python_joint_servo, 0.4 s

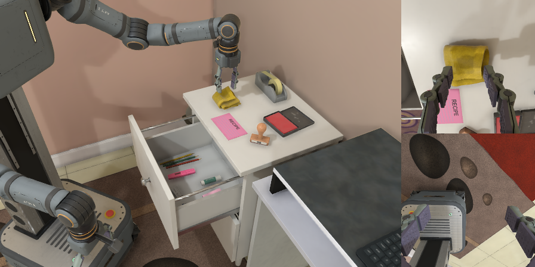R joints 0 0 97 0 -96 0, 423 -216 184, 0 0 -100, 0 -100 0, 106. L joints 27 39 73 35 -103 128, 515 484 337, 0 0 -100, 66 75 0, 48. Torso joints 631. Camera 870 -521 1048, -31 68 -67, 91 41 0
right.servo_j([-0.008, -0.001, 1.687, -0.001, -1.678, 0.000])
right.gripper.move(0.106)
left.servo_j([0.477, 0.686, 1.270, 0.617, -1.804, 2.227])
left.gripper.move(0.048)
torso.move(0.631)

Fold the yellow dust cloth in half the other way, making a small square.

right.servo_j([-0.008, 0.000, 1.686, -0.001, -1.678, 0.000])
left.servo_j([0.438, 0.733, 1.238, 0.659, -1.748, 2.196])
left.gripper.move(0.014)
